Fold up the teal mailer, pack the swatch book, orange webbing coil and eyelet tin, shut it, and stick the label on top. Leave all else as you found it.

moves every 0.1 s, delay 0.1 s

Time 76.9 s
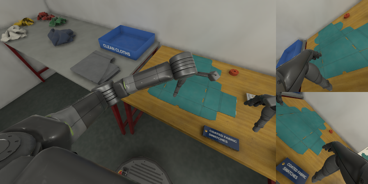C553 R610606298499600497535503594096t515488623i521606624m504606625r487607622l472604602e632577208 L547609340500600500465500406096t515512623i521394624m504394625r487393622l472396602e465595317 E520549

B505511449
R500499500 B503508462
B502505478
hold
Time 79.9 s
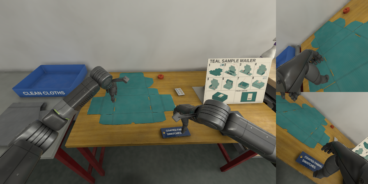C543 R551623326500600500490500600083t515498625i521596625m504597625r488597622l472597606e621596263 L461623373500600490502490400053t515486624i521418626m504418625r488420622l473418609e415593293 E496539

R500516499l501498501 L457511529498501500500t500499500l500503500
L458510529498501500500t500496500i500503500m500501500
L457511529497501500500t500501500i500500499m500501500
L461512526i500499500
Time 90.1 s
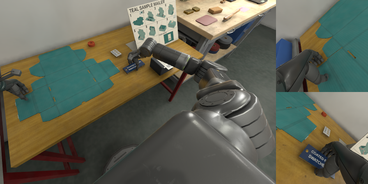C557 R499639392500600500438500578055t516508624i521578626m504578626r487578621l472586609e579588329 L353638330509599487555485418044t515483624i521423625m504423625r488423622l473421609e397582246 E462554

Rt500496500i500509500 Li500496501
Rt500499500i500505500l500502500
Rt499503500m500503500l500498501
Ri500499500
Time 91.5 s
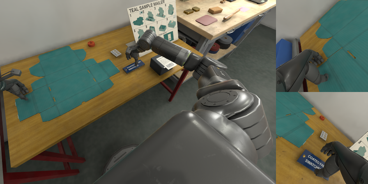C557 R494627393501600499437501578063t515508625i521586626m504586625r487585621l472588609e572587333 L353638330509599488555485418044t515483624i521424626m504423625r488423622l473421609e396582246 E462554

R447497504497499497500
R448498504497500497500
R447498503497500497500
R448497504497499497500
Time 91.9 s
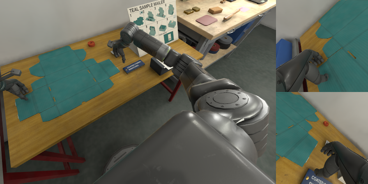C557 R472626395505600493437508577063t515508625i521586626m504586625r487585621l472588609e548588338 L353638330509599488555485418044t515483624i521424625m504423625r488423622l473421609e397582246 E462554

R447497504497499497500
R451500504498500498500
R463512502499500498500
R476522501 Li500494500
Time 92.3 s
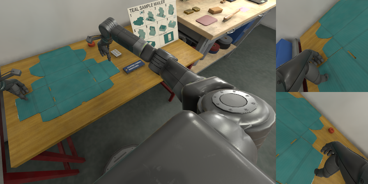C557 R451626397509599489437515576063t515508625i521586626m504586625r487585621l472588609e523582338 L354638330509599488555485418044t515483624i521424625m504423625r488423622l473421609e397582246 E462554

R490526501500500500500
R498523501
R501516500
R501511499
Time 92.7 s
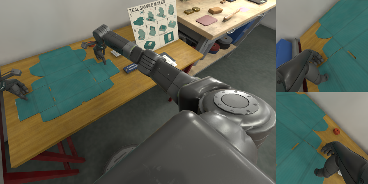C557 R446636397510599488437516576063t515508625i521586626m504586625r487585621l472588609e518584335 L354638330509599488555485418044t515483624i521423625m504423625r488423622l473421609e397582246 E462554

hold
Li500495501
hold
hold
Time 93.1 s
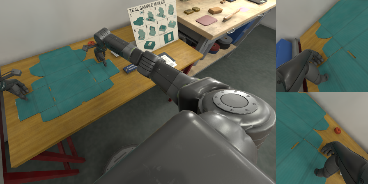C557 R446638397509599489437515576062t515508625i521585626m504585625r487585621l472588609e518584335 L354638330509599488555485418044t515483624i521423625m504423625r488423622l473421609e397582246 E462554

Ri500500499 E503499
E521492
Li500496501 E551482
E585470
Ri500501500 E612461
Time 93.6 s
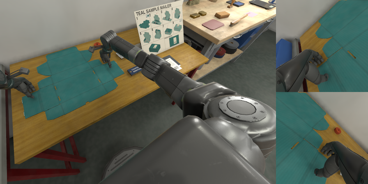C554 R476639403507599487451515586062t515508625i521585625m504585625r487585621l472588609e536585330 L374639354507599486540485410044t515483624i521424626m504423625r488423622l473421609e401583263 E473550

E624457
Li500495500 E618458
Ri501501501 E596466
E560479
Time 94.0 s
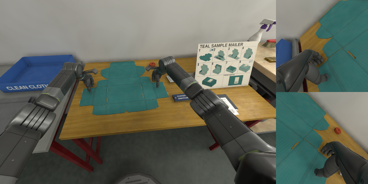C545 R555642395501599485494515599062t515508625i521585625m504585625r487585621l472588609e577589302 L441643395500599485496485401044t515483624i521424626m504423625r488423622l473421609e427586302 E499541

hold
hold
Li500496500
Ri500501500
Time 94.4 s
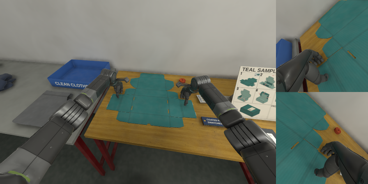C542 R580643384499599485508515599062t515508625i521585626m504585625r487585621l472588609e587590290 L467644402498599485482485403044t515483624i521423625m504423625r488423622l473421609e438587312 E507538

hold
hold
R496501496 L502501496
R493501495i500501500 L504501493
R492500494 L506500491
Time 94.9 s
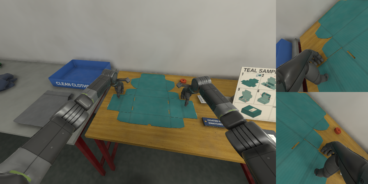C542 R579643383499599485509515599063t515508625i521586625m504585625r487585621l472588609e588591289 L468644401497599485481485403045t515483624i520421625m504423625r488423622l473421609e438588311 E507538

R492499492 L505500490i501499501
R494499485e511505491 L502500485i501501501
R496500478i500499500e518508485 L498500477i501502500
R497500474 L496501473i500504500e473513488
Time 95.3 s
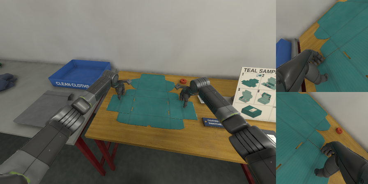C542 R576644376499599485509515599063t515508625i521587625m504585625r487585621l472588609e592594284 L469644393497599485481485403046t515483624i522421626m504423625r488423622l473421609e431593307 E507538

R496500473i500498500 L496501473
R496500474 L496500474i500503500
R497500475 L496500474
R497499475 L496500474i500503499
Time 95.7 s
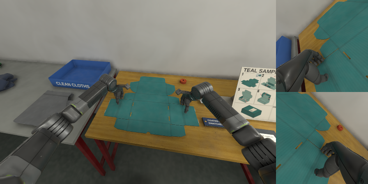C542 R575643367499599485509515599063t515508625i521586625m504585625r487585621l472588609e600598276 L468644384497599485481485403045t515483624i521422626m504423625r488423622l473421609e421598302 E507538

R497499475i500498500 L496500474
R497500475 L497500474
R497500475 L497499475
R497499475 L497499476
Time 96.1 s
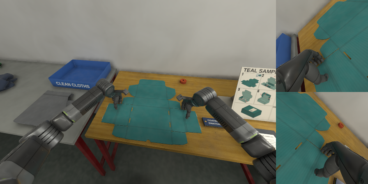C542 R573643357499599485509515599062t515508625i521585625m504585625r487585621l472588609e606601269 L466644374497599485481485403044t515483624i521425625m504423625r488423622l473421609e413601296 E507538

R497499476 L496499476
R497500480 L497499480500500500500
R498499484 L498500484
R498499486 L498500486
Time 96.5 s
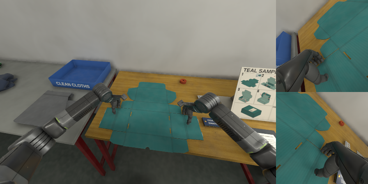C542 R572643348499599485509515598062t515508625i521585625m504585625r487585621l472588609e610603263 L465644365497599485482485403044t515483624i521424625m504423625r488423622l473421609e408603292 E507538

R498500487 L498500487i499500501
R499500491 L499500491
hold
hold
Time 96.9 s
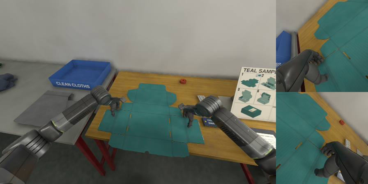C542 R572644345499599485509515598062t515508625i521585625m504585625r487585621l472588609e611603261 L465644362497599485482485403044t515483624i520424626m504423625r488423622l473421609e406603290 E507538

hold
R501492500t500505500i500495500m500495500r500495500l500496500 L499493500
R501483501i500495500 L498485501
R500473501m500495500l500497500 L499474500i501500499
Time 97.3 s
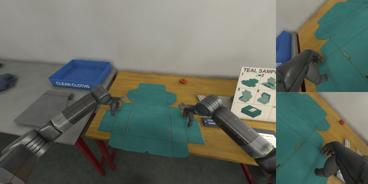C542 R572640345499599485509515598055t515511625i521581625m504582625r487582621l472585610e611602262 L464641362497599485482484403044t515483624i520424626m504423625r488423622l473421609e405602291 E507538

R495471496501499500500t500503500m500499500r500498500l500497500 L502470498500501500500
R481479484506497501500t501511499i500494500m500497500e506497494 L508477495501508499500
R465494471511495501500t500501500i500499500m500499500 L514491493501515499500
R458502464514494501500i500501500 L517498492501517498500
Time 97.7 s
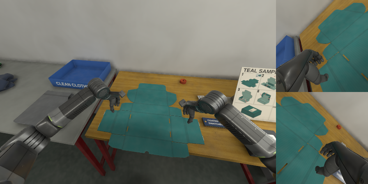C542 R564633339499600493505507600044t516518624i521577625m504579625r488580621l472582610e613602259 L467633361496599486471485406044t515483624i521424625m504423625r488423622l473421609e405600293 E507538

R456503464514494501500m500501500 L517499493501518498500
R457503465514494501500 L517499493501518498500e500497503
R457503465514494501500 L517498493501518498500
R457503465514493501500 L516498493501517498500
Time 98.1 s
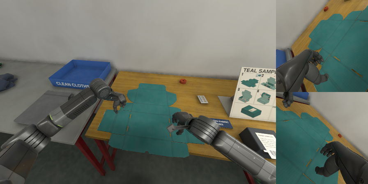C542 R545634325498599515496485599050t515514625i521579625m504579625r488580621l472582610e611610251 L475633358495599488446488417044t515483624i521424625m504423625r488423622l473421609e406599294 E507538

R457503465514493501500 L516498493502518498500
R458503465514494501500e484522482 L516498492502518498500
R458503465514494501500 L516498492501518498500
R458503465514494501500 L517499493501517498500
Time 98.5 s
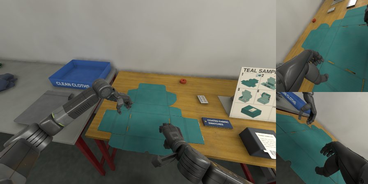C542 R527636311494594535487465593050t515514625i521579625m504580625r488580621l472582610e604620243 L482632355495600492425491434044t515483624i521424625m504423625r488423622l473421609e408599295 E507538

R461503468513494501500 L517499493501517498500
R475501479509496501500 L517499492501518498500
R492500493 L516499493501518498500
L517499494501518499500
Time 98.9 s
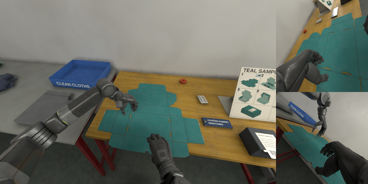C542 R516636303491588546482453586050t515514625i521579625m504580625r488580621l472582610e598626236 L489632352497600494410494456044t515483624i521424625m504423625r488423622l473421609e411599297 E507538

L517499494502518499500
L517499493502518498500
L516499492501517498500
L516498492501517498500
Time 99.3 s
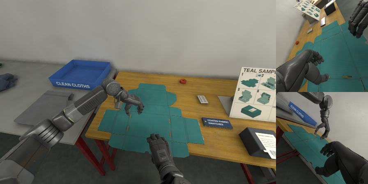C542 R516636303491588546482453586050t515514625i521579625m504580625r488580621l472582610e598626236 L496632350498600498402497481044t515483624i521424625m504423625r488423622l473421609e416599300 E507538

L517498493501518498500
L517499493501518498500
L515502493501517499500
L509514496501510499500
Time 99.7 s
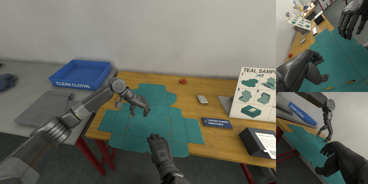C542 R516636303491588546482453586050t515514625i521579625m504580625r488580621l472582610e598626236 L504633347500600500400500510044t515483624i521424625m504423625r488423622l473421609e423599303 E507538

L503527499
L500527499500500500500
L499518499
L500511500
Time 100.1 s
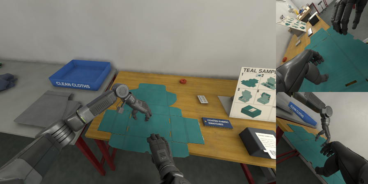C542 R516636303491588546482453586050t515514625i521579625m504580625r488580621l472582610e598626236 L504643347500600500401500511044t515483624i521424625m504423625r488423622l473421609e425603301 E507538

L500509499
L500505499
hold
hold
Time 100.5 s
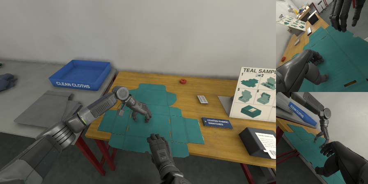C542 R516637303491588546482453586050t515514625i521579625m504580625r488580621l472582610e598626236 L504645347500600500401500511044t515483624i521424625m504424625r488423622l473421609e425604300 E507538

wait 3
R500500500
hold
hold
Lt499499501
R500501500
R500512500503500501500 L499504500
R500523500506500501500e506499486 L500506500
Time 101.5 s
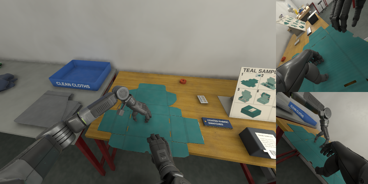C542 R516639303490587548482451586050t515514625i521579625m504580625r488580621l472582610e599626235 L504644347500600500401500510044t515483625i521424625m504423625r488423622l473421609e425604300 E507538

R501526502506500501500e506499488
R501522505504500501500
R501515510
R502508513 Lt499499499
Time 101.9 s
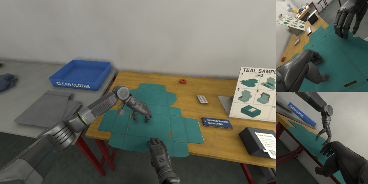C542 R516648306489584553483446582050t515514625i521579625m504580625r488580621l472582610e600626232 L504644347500600500401499510044t515483625i521424625m504423625r488423622l473421609e425603301 E507538

R502496511500501500500
R501487508500503500500 Lt499498499
R501482506500504500500
R502481506500504500500
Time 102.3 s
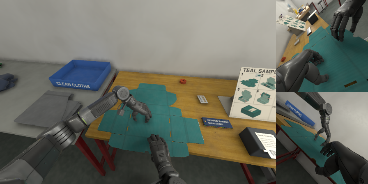C542 R517644309491584553486446583052t515512625i521579625m504580625r488580621l472582610e598626234 L505645347500600500401500511045t515484624i521424625m504424625r488423622l473421609e425604301 E507538

R502481508500503500500t500502500e495500511 Li499499501
R501482510500503500500t500504500e495500513
R501483512501504500500t500507500e493501513
R502483514501504500500t500509500 L498507499t499497500
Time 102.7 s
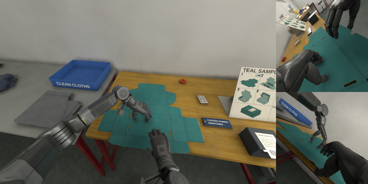C542 R518638312494584554490446583056t515508624i521579625m504580625r488580621l472582610e596627238 L505645347501600500401501510044t514483624i520425625m504423625r488423622l473421609e425604301 E507538

R503484516500505500500t500510500
R503485517500506500500t501511499 Lt500498501i502498500
R503487520500506500500t501512499
R504488523500507500500
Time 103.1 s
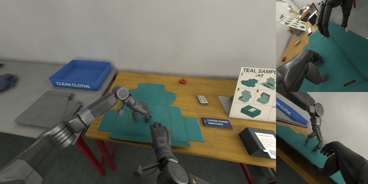C542 R519632319498584554497446584054t514510624i521579625m504580625r488580621l472582610e592628244 L504645347501600500401501510043t512481624i521423625m504423625r488423622l473421609e425604301 E507538

R504491525500508500500t502512499 Lt502499500
R504495525501509500500t502512499 Lt504500500
R504501525501509500500t503512500e486501514 Li500501500
R504505525500509500500e488500514 Lt505500501
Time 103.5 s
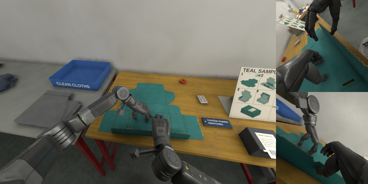C542 R521630329504584554507446584048t514517624i521579625m504580625r488580621l472582610e585629249 L505645347500600501401500511043t512481624i521423625m504423625r488423622l473421609e425604301 E507538

R504508522500508500500 Lt506500501
R504510518501506500500t502504500 Lt507501501
R502507511501504499500t502503500
R501503505t502502500 Lt507501500
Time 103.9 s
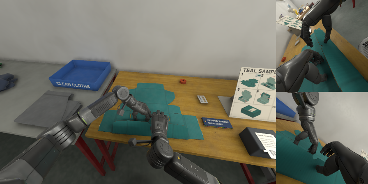C542 R523632335509584554515446583046t515519624i521579625m504580625r488580621l472582610e581629252 L505645347500600501401500511043t512481624i522423625m504423625r488423622l473421609e425603301 E507538

Rt501502500 Lt508501500i500502500
Rt501501500
R501501501500499500500t500505500i500497500m500497500r500497500l500499500 Lt507501501
R505499500497495501500t500509500i500492500m500492500r500492500l500493500 L498506498t505501501
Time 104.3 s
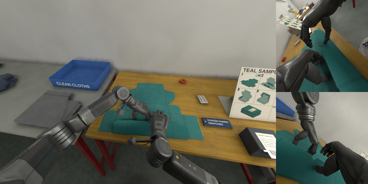C542 R523632335509584553514446583046t515518625i521579625m504579625r488579621l472581610e581629252 L505645347501600501401501511044t516482624i521423625m504423625r488423622l473421609e425604301 E507538

R508497498493491501500t500512500i500488500m500488500r500488500l500490500 Li499502501
R507497495492488501500t499512500i500488500m500488500r500488500l500490499
R504499492492487501500t499502499i500497500m500498500r500494500l500493499 Lt503502500
R503501491492488502500t500512497i500495499m500497499r500494500l500493500 Lt502501500
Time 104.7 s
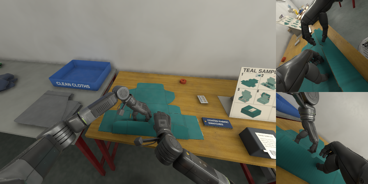C542 R524631333500589545502455589023t516528625i521566625m504567625r488566621l472569609e590625252 L505644347501600500401501511043t518483625i521425626m504423625r488423622l473421609e425604301 E507538

R502502491491488502500t501521493i500490497m500495498r500495500l500494500 Lt501501500i500499500
R502503491491488501500t500513497i500493499m500496499 Li500499499
R503503491492488501500t499501500i500501500m500499500 Li500498499
R503504491492487502500i500501500e523484501 Lt500501500
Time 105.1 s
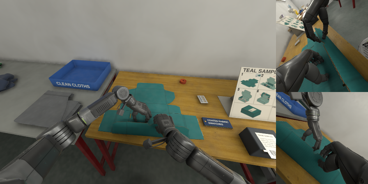C542 R525632328491594533486466593008t517540622i521562624m504563624r488561621l472564609e598621252 L505645347500600500401500511044t518483624i521424625m504423625r488423622l473421609e425604301 E507538

R503504491491487502500t498498501i500499500m500500501r500499500l500498500 Lt499501500
R503504491491488501500t499500500i500499500
R503504493491488501500m500499500r500499500 Lt498501500
R503504495491488502500t499502500i500499500m500498500r500498500l500499500
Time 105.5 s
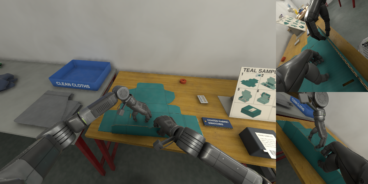C542 R525634323484597516468479592010t516537623i521561624m504563625r488560621l472562609e606614253 L505644347500600500401500511044t517483624i521424625m504424625r488423622l473421609e425604301 E507538

R503504497491488502500t499503500i500498500
R503506499491487502500t500505499i500497500m500498500l500499500 Lt497500501i501498501
R501508500492488502500t500506498i500497499m500498499r500499500l501498500
R501505500495493501500t498493502i500502501m500500501r500503500l501503500 Lt496500501
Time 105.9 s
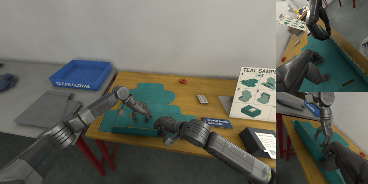C542 R526636322480598503454488588006t517539623i521560625m504561625r488558621l472560609e610608255 L504644347500600500401500510044t517483625i521424626m504423625r488423622l473421609e425604301 E507538

Rt497490502 Lt496501500
R500501500t497490502i500502501m500501500r500503500l500503500
Rt498494501 Lt496501499
L500500500t495501499
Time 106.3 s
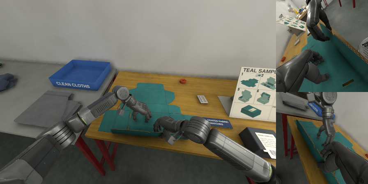C542 R526637322479598500452489587018t515529625i521562626m504561625r488562621l473564609e611608256 L505644347500600500401500510044t517483625i521424626m504423625r488423622l473421609e425604301 E507538

Rt499500500i500499500
Rt499502500 L500500500t499500500
Rt500503500 Lt502499500
hold
Rt500504499 Li499499499
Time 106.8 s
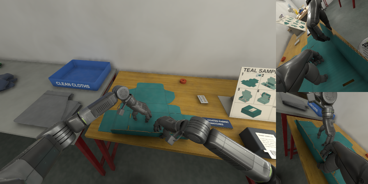C542 R526637322479598500452489587017t514529625i521561626m504562625r488562621l473564609e611608255 L505644347500600500401500511044t514483624i521423625m504423625r488423622l473421609e425604300 E507538

Lt501500500
Rt501504499
hold
Rt501504499 Li500501500
hold
Lt501500500
Rt500504499 Lt502500501
Rt499500500i499485494m501486493r500510500l500514500
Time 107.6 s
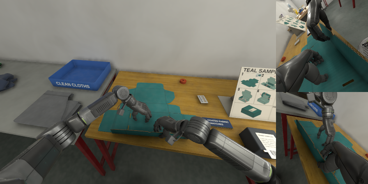C542 R526637322479598500452490587014t515532624i521560625m504561625r488562621l473564609e611608255 L504644347500600500401500510044t515483624i521424625m504424625r488423622l473421609e425603300 E507538

Rt499500500r501514502l501514500
Rt500499500i500485493m501486492r501516503l502515499
Rt503520495i499486492m500487490r501516502l502513498
Rt504525493i498486492m500488490r500516500l501511498
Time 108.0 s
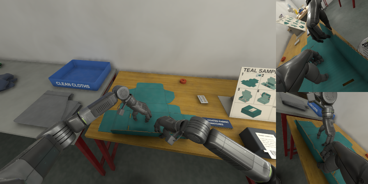C542 R526637322479598501452489587002t517530625i523550621m505543614r488580624l474582608e611608255 L505644347500600500401500511044t516483625i521424625m504423625r488423622l473421609e425603300 E507538

Rm500489489r499517499l500508499
Rt498523493m500490488r499516498l500505499 Lt499499499
Ri494485491r499513498l500504500 Lt498499499
Rm501490488l500504499
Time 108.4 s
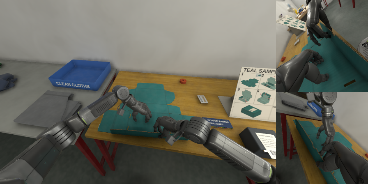C542 R526637322479598501452489587000t520531625i524549621m505537608r488601623l474592607e611608255 L504644347500600500401500511044t517483624i521424625m504424625r488423622l473421609e425603300 E507538

Ri495487492l499504499 Lt498499500
hold
hold
R499501499 Lt498500500
R499502499499499500500l500503499
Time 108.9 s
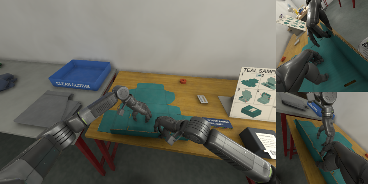C542 R526637322480598501452489587000t521530626i524548620m505536606r487604622l473596606e611608255 L504644347500600500401500510044t515482624i521424625m504424625r488423622l473421609e425603300 E507538

R500503501494499501500
R500503503490500501500l500503499 L499497500
R500503502492500500500l499503499 L498484500
Rl499503499 L494470501
